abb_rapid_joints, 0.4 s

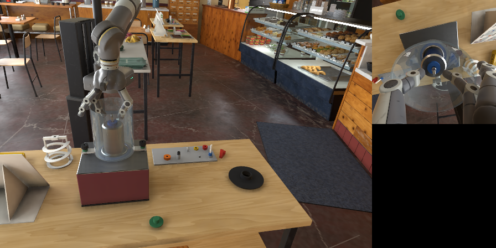R joints 32 40 -47 77 1 90 65, 356 -547 337, -2 0 -100, -99 -16 2, 42, tips 0 -34 176, 30 106 170, 0 31 178, -30 108 170. Torso joints 773. Base. Camera 800 -1384 787, -16 87 -47, 97 21 6
MoveAbsJ [31.9,39.9,-47.3,76.9,1.2,90.1,65.2], vmax, fine, tool0;
g_MoveTo 42.0;
Set_thumb [0.0,-34.0,175.7];
Set_index [30.3,106.4,169.9];
Set_middle [0.0,31.3,177.8];
Set_ring [-30.3,107.9,169.6];
Set_torso [773.0];
Set_base [0.0,0.0,0.0];

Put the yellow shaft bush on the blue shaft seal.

MoveAbsJ [32.0,39.1,-47.6,75.5,-0.4,92.5,64.7], vmax, fine, tool0;
g_MoveTo 44.5;
Set_thumb [0.0,-34.5,175.6];
Set_index [30.3,123.5,157.8];
Set_middle [0.0,32.2,177.7];
Set_ring [-30.3,123.6,157.8];
